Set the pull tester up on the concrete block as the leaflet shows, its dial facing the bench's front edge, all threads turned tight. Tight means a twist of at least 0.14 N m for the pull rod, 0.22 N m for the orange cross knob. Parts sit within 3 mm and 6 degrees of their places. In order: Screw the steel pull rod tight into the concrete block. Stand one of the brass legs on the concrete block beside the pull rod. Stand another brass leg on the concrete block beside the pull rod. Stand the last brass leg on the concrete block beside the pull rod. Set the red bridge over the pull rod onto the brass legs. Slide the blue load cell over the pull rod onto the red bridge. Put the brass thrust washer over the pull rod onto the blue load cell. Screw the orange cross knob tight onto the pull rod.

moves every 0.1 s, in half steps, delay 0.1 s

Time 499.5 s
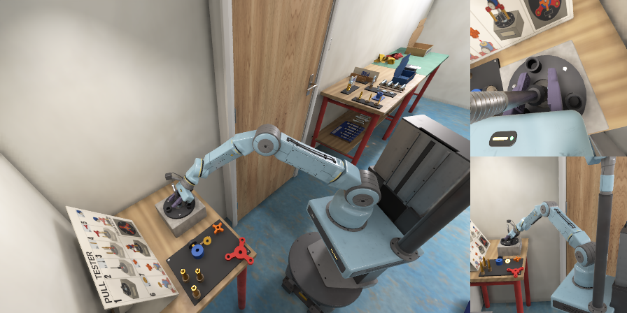C541 R425689394430558458448500585030e529614408

R550500526
R536500528e522484541
R500500520e503506516
R464502498
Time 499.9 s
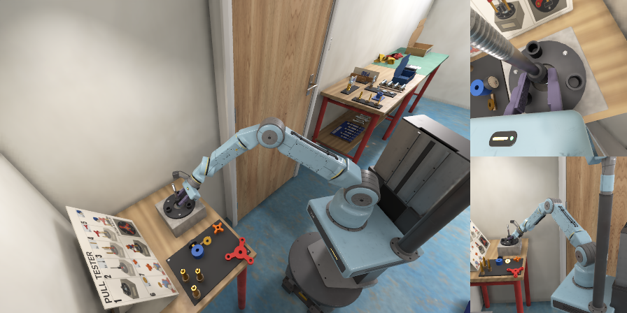C541 R432689398430558458448500585030e532611414

R450500474
R465500469
R499500478
R534500503
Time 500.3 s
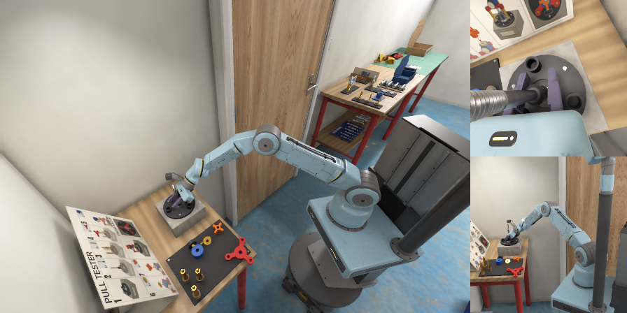C541 R425689394430558457448500585030e529614409

R550500526
R534500529
R502500519
R466502497
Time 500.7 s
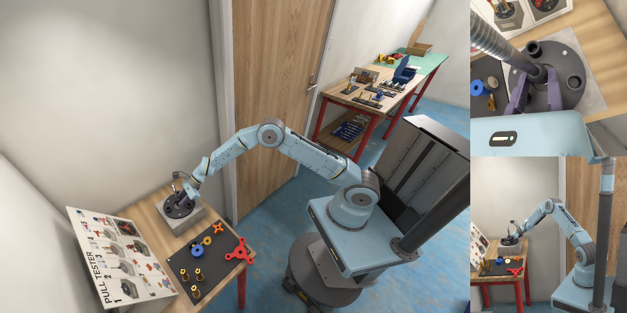C541 R432689398430558458448500585030e532611414

R448502475
R465502469
R499500478
R534498503
